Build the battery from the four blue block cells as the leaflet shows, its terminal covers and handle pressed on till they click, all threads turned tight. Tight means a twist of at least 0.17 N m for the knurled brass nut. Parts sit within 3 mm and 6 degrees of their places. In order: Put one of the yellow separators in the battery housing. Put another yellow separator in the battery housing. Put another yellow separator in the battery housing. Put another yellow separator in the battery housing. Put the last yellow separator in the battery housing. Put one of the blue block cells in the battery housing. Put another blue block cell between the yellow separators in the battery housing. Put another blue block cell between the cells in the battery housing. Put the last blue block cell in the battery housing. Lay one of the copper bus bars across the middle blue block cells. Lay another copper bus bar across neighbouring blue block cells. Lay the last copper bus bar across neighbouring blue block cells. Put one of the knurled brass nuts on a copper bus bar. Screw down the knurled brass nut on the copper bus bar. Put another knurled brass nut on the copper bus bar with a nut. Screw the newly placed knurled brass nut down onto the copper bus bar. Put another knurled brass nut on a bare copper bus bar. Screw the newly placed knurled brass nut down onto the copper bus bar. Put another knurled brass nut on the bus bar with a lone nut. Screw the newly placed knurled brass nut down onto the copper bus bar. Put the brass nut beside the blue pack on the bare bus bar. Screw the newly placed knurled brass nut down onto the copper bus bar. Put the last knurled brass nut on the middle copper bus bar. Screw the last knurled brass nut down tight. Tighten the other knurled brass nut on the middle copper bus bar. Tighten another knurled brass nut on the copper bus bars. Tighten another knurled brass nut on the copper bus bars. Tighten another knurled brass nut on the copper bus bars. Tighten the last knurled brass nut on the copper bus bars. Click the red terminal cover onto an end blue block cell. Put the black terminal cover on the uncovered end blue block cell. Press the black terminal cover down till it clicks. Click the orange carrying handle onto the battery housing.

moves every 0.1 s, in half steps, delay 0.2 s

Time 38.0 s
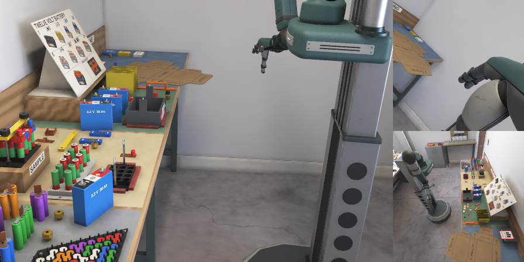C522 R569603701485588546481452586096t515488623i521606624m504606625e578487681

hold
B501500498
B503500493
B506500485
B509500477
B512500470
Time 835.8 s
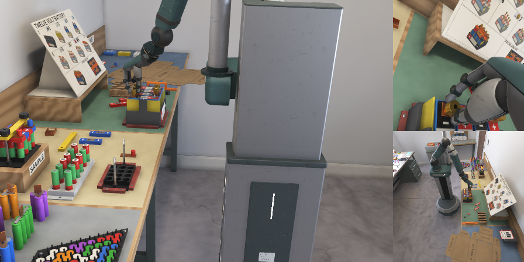C522 R448621644500600500415500553000t502536625i526555625m507544571e510491609

Rt501500500i501503500
Rt499498501i503505501
Rt499497501i504505501
Rt499499500i503503500
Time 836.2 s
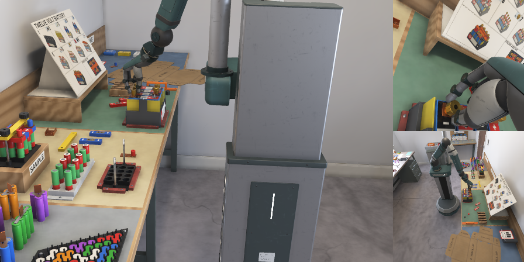C522 R448621643500600500415500553000t502535624i525556625m507544571e510491609

Rt499501500i503500500
Rt498502500
Ri502498500
Rt502505500i498495499
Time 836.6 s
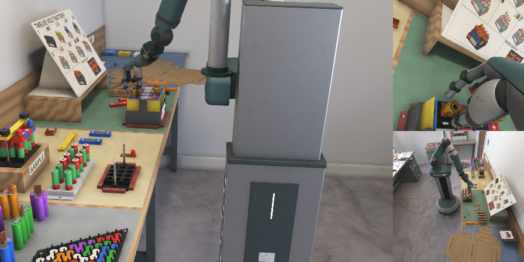C522 R448621644500600500416500553004t500533625i530560626m507544571e510491609

Rt508510499i494490497
Rt514514498i492486495
Rt516509499i494490497
hold
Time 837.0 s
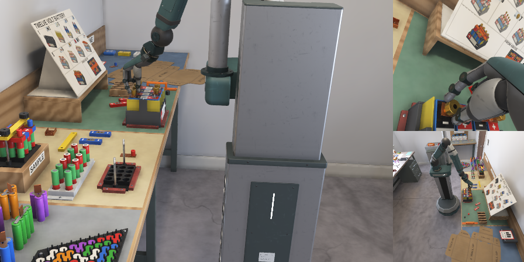C522 R448621644500600500416500554000t501538625i527555625m507544571e510491609

hold
Ri496491496
hold
hold
Ri497491497
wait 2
Rt512514498i496488495
Rt507509499i498493497
Rt500501500i503501499
Rt498498500i505505500
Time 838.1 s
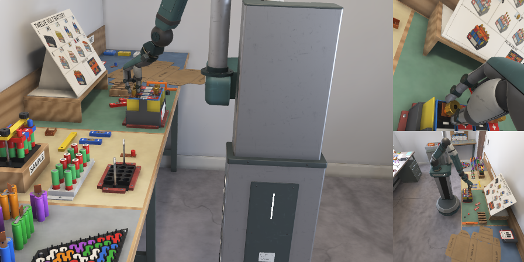C522 R448621643500600500415500553000t502536625i525555626m507544571e510491609

Rt500496500i502506500
Rt505494500i497508501
Rt510493500i491507500
Rt512494500i489505500
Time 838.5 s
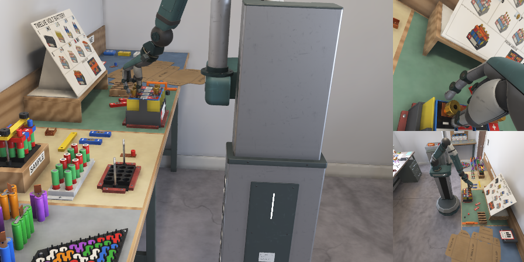C522 R448621644500600500416500553003t500534625i529559625m507544571e510491609

Rt499501500i501499500
Rt503499500i497501500m500500503
Rt505499500i496501500m500499504
hold
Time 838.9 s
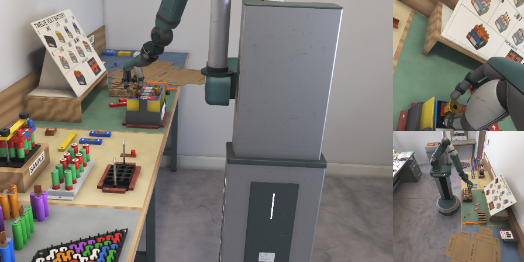C522 R448621644500600500416500554011t508529625i522565626m507544571e510491609

R499500499510484495500t504497500i497502500
R498500496522462488500
R498500496522464488500i499502500
R500500497511482494500
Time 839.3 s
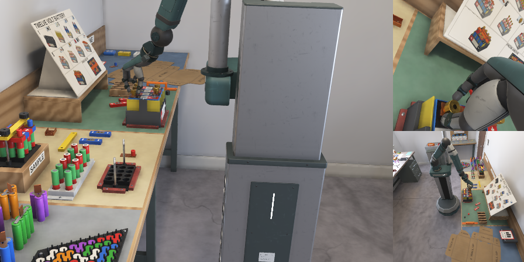C522 R448621644502600505412500547014t515526625i516567626m507543575e510491609

hold
hold
Rt500505500i500497500
Rt500507500i500494500
Rt499507500i500494500
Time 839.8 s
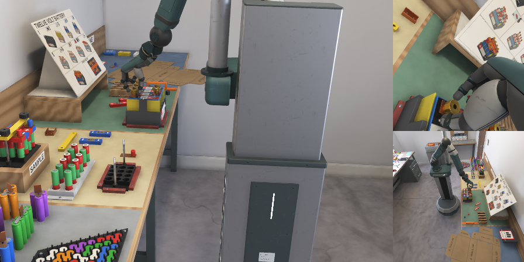C522 R448621644505599513406500535016t515525625i515568626m507543575e510491608

Rt499506500i500494500
Rt500501499
Rt501507498i501494498m500500499
Rt501513496i502488496m500500497
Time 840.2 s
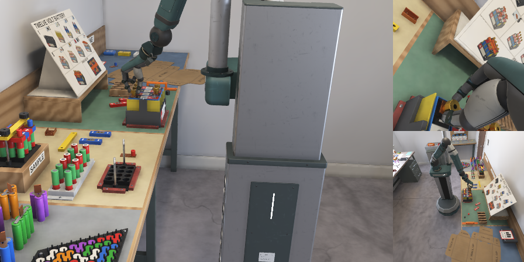C522 R448621644505599513407500536008t515531625i515563626m507543575e510491608

R500500500t502519494i503484494
Rm500500497
Rm500500497
Rm500500497
Rm500500497
hold
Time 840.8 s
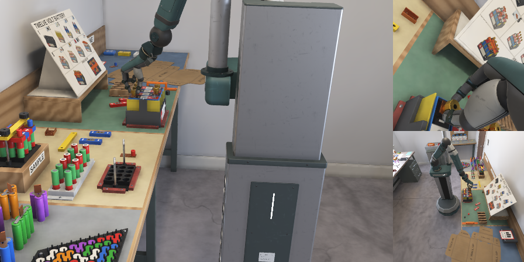C522 R448621644505599513407500536006t515532625i516561625m507543571e510491608

Rm500500497
hold
Rm500500497
hold
Rm500501498
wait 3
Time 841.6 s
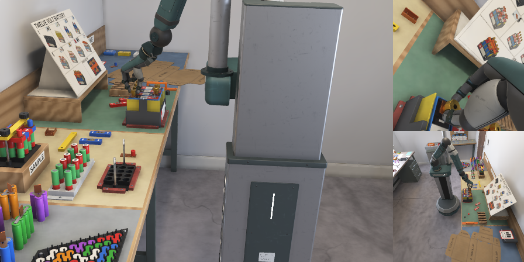C522 R448621644505599513407500536006t515532625i516561625m507544564e510491608

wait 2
Rt501513496i502488496m500500501
Rt500499500i500501500m500500502
Rt499495500i500505500m500500503
Rt495497500i504504500m500500503
Rt490500500i509500500
Rt487505500i512495500m500500502
Rt490506500i510494500
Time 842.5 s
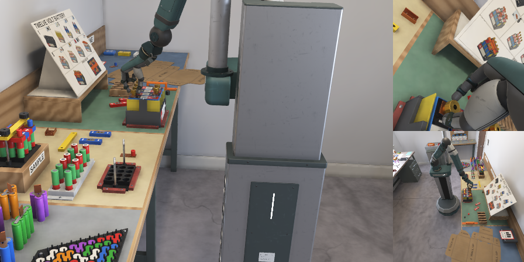C522 R448621644505599513407500536012t512528625i518565625m507544567e510491608

Rt498509500i503492499m500500502
Rt507513499i496488497
Rt512516497i492484495
Rt515510498i494489496
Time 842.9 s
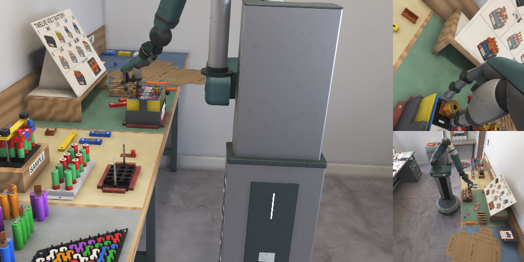C522 R448621644505599513407500536001t502535625i529557625m507544569e510491608

hold
Rt514511498m500500501
Rt515513497i495489495
Rt515514496
Rt516514495i495488494
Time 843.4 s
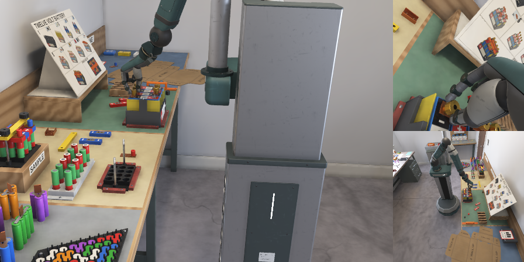C522 R448621644505599513407500535000t504535625i525555625m507544570e510491608

Rt517515495i496488494
Rt517516495i496488495
hold
Rt513499501i495504501
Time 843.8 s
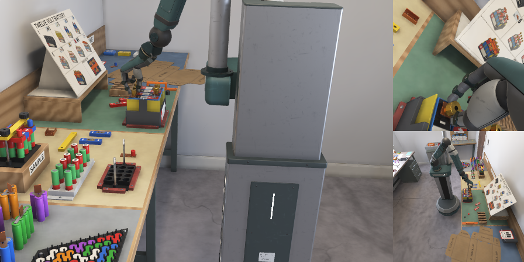C522 R447621643505599513406500535002t503533624i521556625m507544571e509491608

Rt514496501i497507500
Rt513496501i497508500
Rt501498500i501504500
Rt493500500i507501500
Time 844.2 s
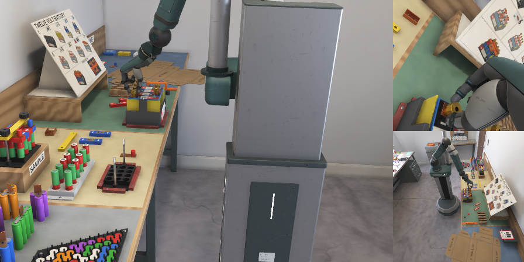C522 R447621643505599513406500535009t512529625i516562626m507544571e509491608

Rt487504500i512496500
Rt487507500i512494500
Rt493508500i507493500
Rt503511499i499490498
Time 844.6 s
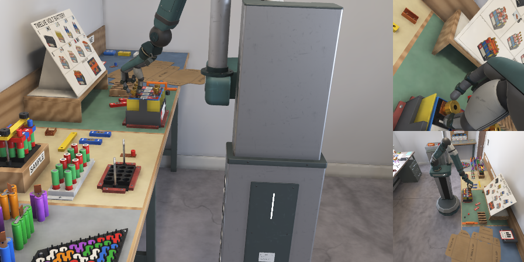C522 R448621643505599513407500535011t509528625i523564625m507544571e510491608

Rt511514498i493485496
Rt513515497i492485495
Rt514510498i494489496
hold
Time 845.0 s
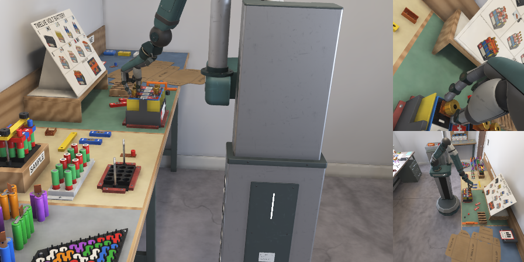C522 R448621644505599513407500536000t503536625i527556625m507544571e510491608

Rt515512497i496489495
Rt516513496i496489494
Rt516514495i496488494
Rt516515495i496488494
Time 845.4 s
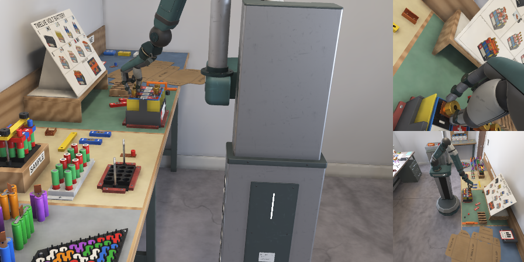C522 R448621643505599513406500535001t504534625i524556625m507544571e510491608

Rt516516495i496487495
hold
hold
Rt513513497i499491496
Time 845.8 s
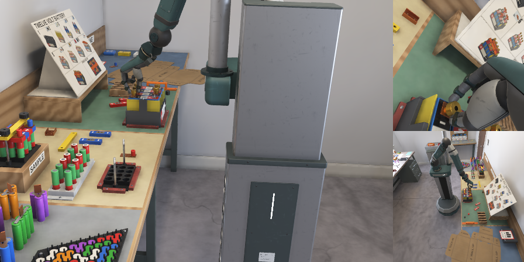C522 R447621643505599513406500535004t504532624i519558625m507544571e509491608

Rt513502500i498501499
Rt513495501i497508500
hold
hold
Rt500499500
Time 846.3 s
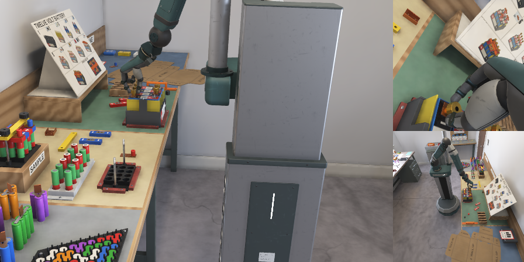C522 R447621643505599513406500535009t513529625i517562625m507544571e509491608

Ri501501500
Ri500499500
Ri499500500m500500502
Rt499500499i499501500m499499504
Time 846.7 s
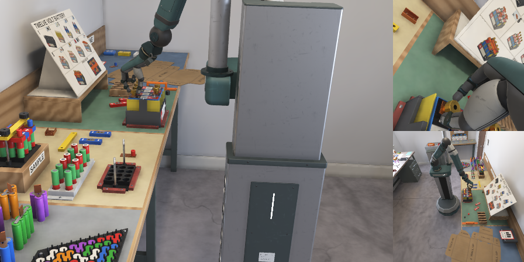C522 R448621644505599513407500536013t516527625i516566625m507544571e510491608

hold
R500492500t499497500i500503500
R500474503499502501500
R501464514496510504500
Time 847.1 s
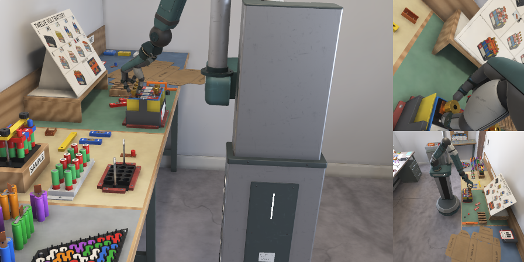C522 R448621644505599513407500536013t515527624i515567625m506543574e510491608

R504472534489524506500
R505492548485532508500
R505510548485532508500
R504520537489524506500
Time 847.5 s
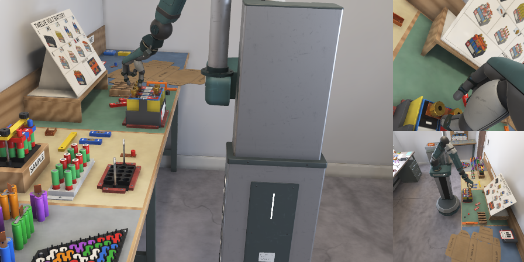C522 R448615648503600507411500546017t515524625i515569625m506543575e513488608

R504526520496512504500
R502526507
hold
R501504501500500500500
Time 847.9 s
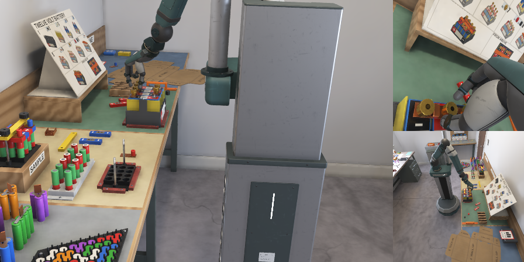C522 R448619654500600500419500558017t515524625i515569625m506543575e512492612

hold
hold
Rt500506500i500496500
hold
Rt500506500i500496500
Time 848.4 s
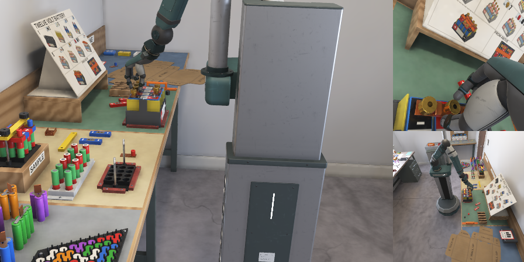C522 R448621654500600500419500558017t515524625i515569625m506543575e511493613

Rt500505500i500496500
Rt500500499i500496500
Ri500495500
Rt500507498i500496499m500500499
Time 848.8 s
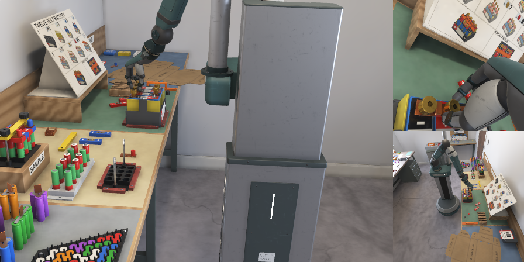C522 R448621654500600500419500558009t515530625i515564625m506543574e511493613

Rt501514497i501491497m500500497
Rt501514497
Ri502491497m500500497
Rm500500497
Rm500500497
Rm500500497
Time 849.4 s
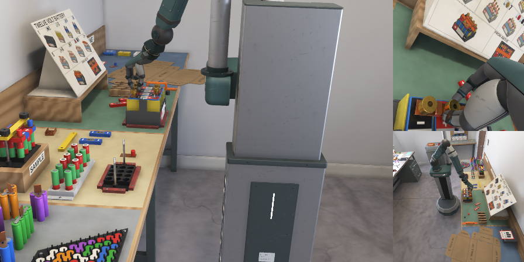C522 R448621654500600500419500558007t516531624i516563625m506544571e511493613

hold
Ri501490497m500500497
hold
Rt500513496i501489496m500500497
Rm500500497
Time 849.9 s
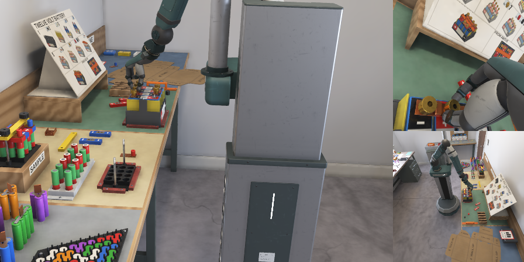C522 R448621654500600500419500558007t516531624i516563625m506544567e511493613

hold
Ri502489497m500501498
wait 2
Rt501510497i501490497m500499501
Rt500497500i500503500m500499503
Rt499495500i501505500
Rt494497500i505504500m500500503
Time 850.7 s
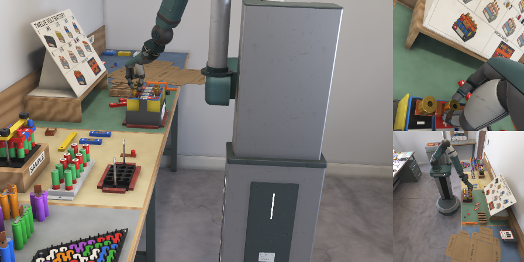C522 R448621654500600500419500558007t516531624i516563625m506545563e511493613

Rt489501500i510499500
R501500499t487505500i513495500m500500502
Rt490507500i509493500m500500502
Rt499510500i502491499
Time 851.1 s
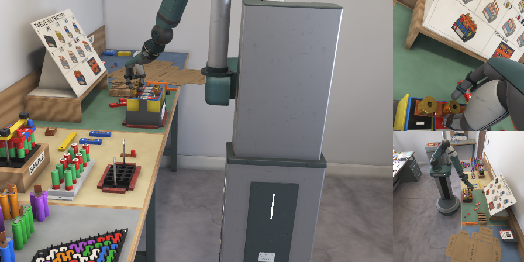C522 R448621654500600500419500558013t510528624i521566625m506544566e511493613

Rt508514499i495487497
Rt512516497i492484494m500500501
Rt514511498i494489496
Ri495490496m500500501
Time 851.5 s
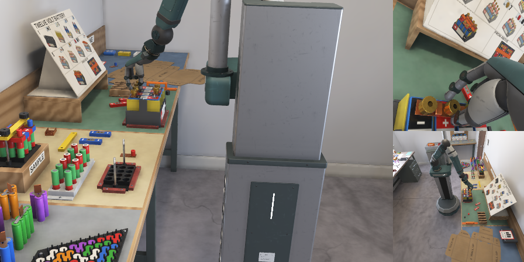C522 R448621654500600500419500558001t502535625i529558625m506544568e511493613

Rt514511497
Rt513513496i495489495
Rt513514495i494489494
Rt513515494
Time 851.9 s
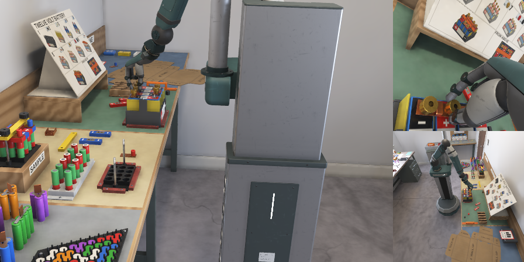C522 R448621653500600500419500558001t506535625i525557625m506544569e511493613

Rt514516494i496487494m500500501
Ri497487495
hold
Rt509499500i497503500
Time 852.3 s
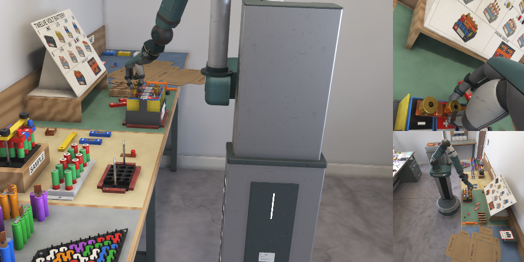C522 R448621654500600500419500558004t508533624i520559624m506544570e511493613

Rt508496500i498506500
Rt507496500i499506500
Rt498497500i502504500
Rt491500500i509500500
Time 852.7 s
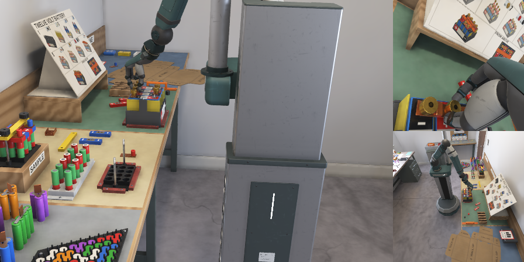C522 R448621653500600500419500558009t515529624i515563625m506544570e511493613

Rt486504500i513496500
Rt487507500i512494500
Rt494509500i505492500
Rt504512499i497489498
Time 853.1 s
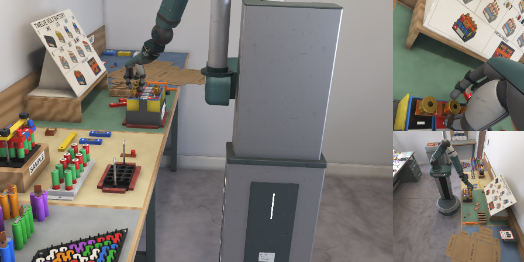C522 R448621654500600500419500558011t508528624i524565625m506544570e511493613

Rt512515497i493485495
Rt515511498
Ri495490496
Ri495490496
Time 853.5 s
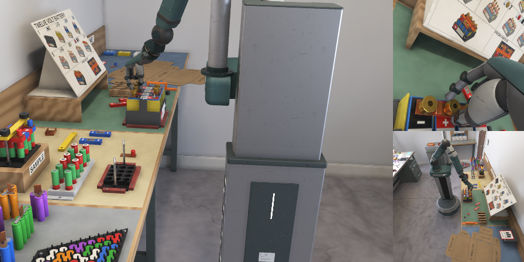C522 R449621654500600500419500558000t503536624i527556624m506544570e511493613

Rt512512496i494490495
Rt512514495
Ri495489495
Rt512516494i496488495
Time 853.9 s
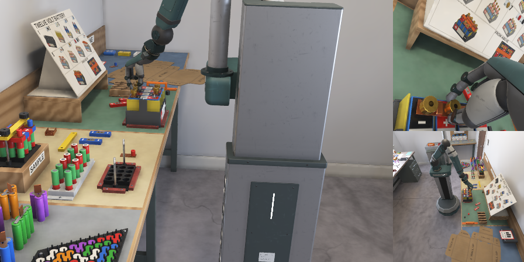C522 R448621653500600500419500558001t507534625i525557624m506544570e511493613

Ri496488495
hold
Rt507517494
Rt506511497i499493498
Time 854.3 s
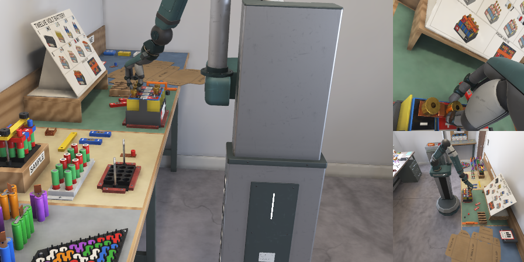C522 R448621653500600500418500558004t510532624i520558624m506544570e511493613

Rt507500499i498504500
Rt507495500i497509501
hold
Ri499504500
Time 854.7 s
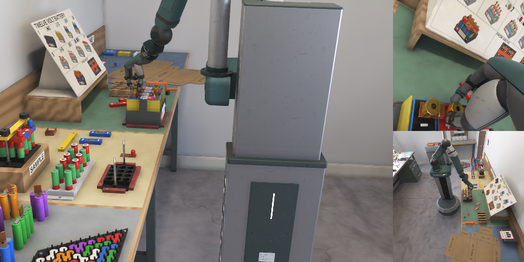C522 R448621653500600500418500558007t512531624i517561625m506544570e511493613

Rt499499500
R500500500i501500500
Rt500501500i500500501
Rt499500500m500500502
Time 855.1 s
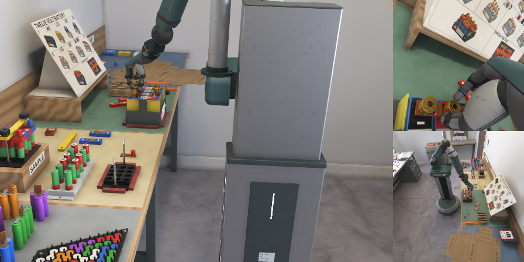C522 R448621654500600500419500558014t516527624i515567625m506544570e511493613

hold
Rt499499500i500500499m500500502
R502486504t499497500i500502499m500500502
R502466510500502500500m500500502
R502466530500506500500t500498500
R505488556500510500500
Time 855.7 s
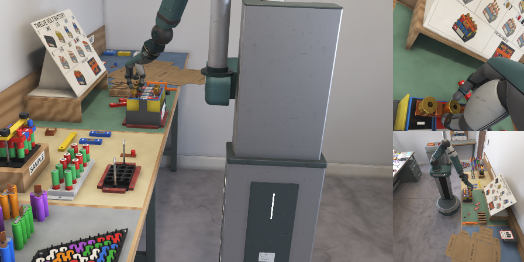C522 R448620654500600500419500558015t515526624i515568625m506544573e511492613

R505514556500510500500
R503532532
R502528510500502500500
R501512501
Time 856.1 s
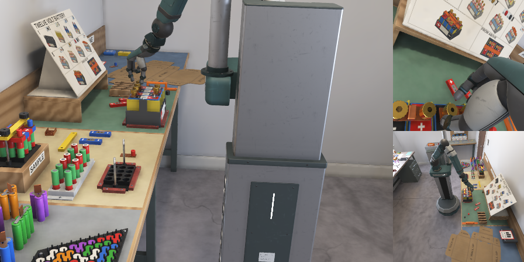C522 R449616662500600500422500562017t515524624i515569625m506544574e513493616

hold
hold
Rt500501500
Rt500505500i500496500
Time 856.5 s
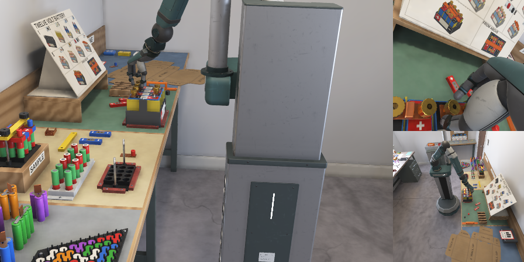C522 R449621664500600500423500563017t515524624i515570625m506544574e512495617

hold
Rt500504500
Rt500503500i500496500
Rt500503500
Rt500503500i500496500
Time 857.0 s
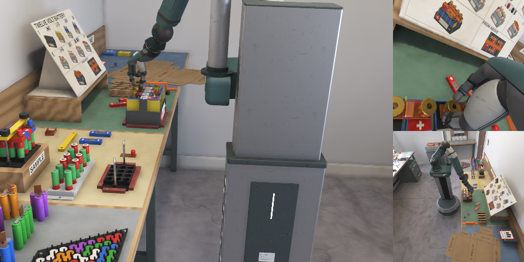C522 R449621664500600500423500563011t515529624i515566625m506544574e512495617

Rt500498500i500496500
Rt500501500i500499500
Rt501507498i501494498m500500499
Rt501514496i502489496m500500497
Rt501516495i502486495
Rm500500497
Rm500500497
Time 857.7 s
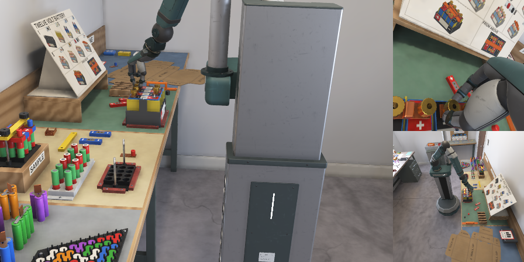C522 R449621664500600500423500563006t516531624i515562625m506544572e512495617

Rm500500497
R500500500m500500497
hold
Rm500500497
hold
Rm500500497
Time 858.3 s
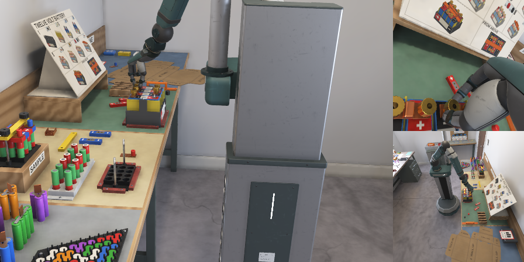C522 R449621664500600500423500563006t516531624i515562625m507544567e512495617

hold
hold
Rm500501498
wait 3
Rt501514496m500500501
